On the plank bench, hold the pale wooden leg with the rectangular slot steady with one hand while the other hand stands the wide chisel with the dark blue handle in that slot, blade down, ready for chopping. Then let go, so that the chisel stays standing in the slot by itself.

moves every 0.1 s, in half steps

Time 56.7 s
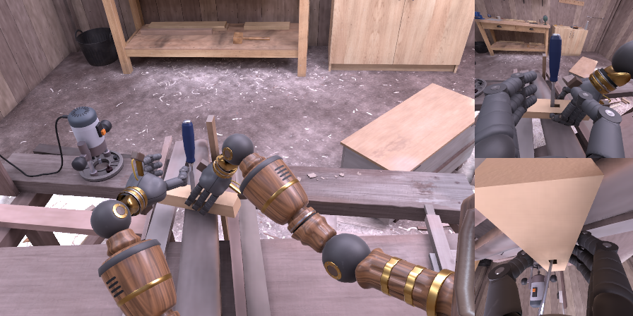C540 R462699444449584517465498406044t500466645i523527646m500528647r477528647e545677372 L449661432534527590594497465055t500537645i523464647m500464647r477464647e469684314

R544480510
R556486510500496500500
R567492510500494500500 L501498497
R575494510
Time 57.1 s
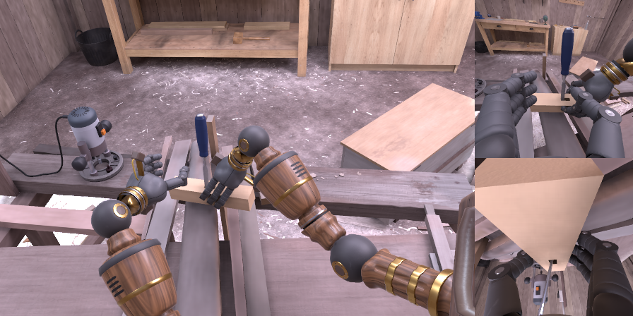C540 R473697446450585516468499405044t500466645i523527646m500528647r477528647e551681375 L449662432534527590594497465055t500537645i523464647m500464647r477464647e469684314

R579498513500496500500 L501496496
R580500517500494500500 L502498499
R580500517500494500500
R581500514500494500500 L503500501
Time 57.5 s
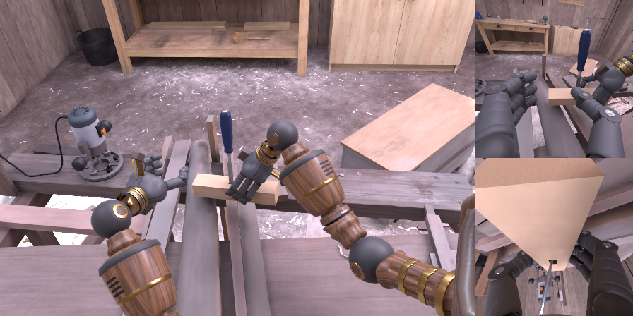C540 R490697450449585514472498404044t500466645i523527646m500528647r477528647e562688378 L449662432534527590594497465055t500537645i523464647m500464647r477464647e469684314

R579496513
R579496513502496499500
R579500513500494500500
R577500513500494500500
